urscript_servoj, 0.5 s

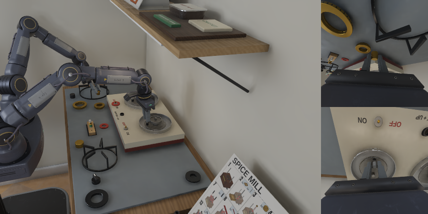R joints -25 68 -47 40 24 76 -12, 681 -125 124, 11 1 -99, -18 98 -1, 17. L joints 50 28 31 103 5 35 -82, 495 306 91, 38 -44 -81, 76 65 0, 20. Torso joints 473. Base. Camera 348 -1190 827, 31 81 -50, 94 -33 4
servoj([-0.4299, 1.1833, -0.8229, 0.6996, 0.4191, 1.3271, -0.2062]) # right
rq_move(215) # right
servoj([0.8789, 0.4832, 0.5435, 1.7983, 0.0789, 0.6162, -1.4260]) # left
rq_move(209) # left
set_torso([0.473])
set_base([0.000, 0.000, 0.0000])

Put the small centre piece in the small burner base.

servoj([-0.4311, 1.1806, -0.8235, 0.6920, 0.4161, 1.3418, -0.2029]) # right
rq_move(201) # right
servoj([0.5324, 0.4446, 0.4665, 1.7411, -0.0127, 0.6023, -1.0504]) # left
rq_move(223) # left
set_base([0.000, 0.000, -0.0001])
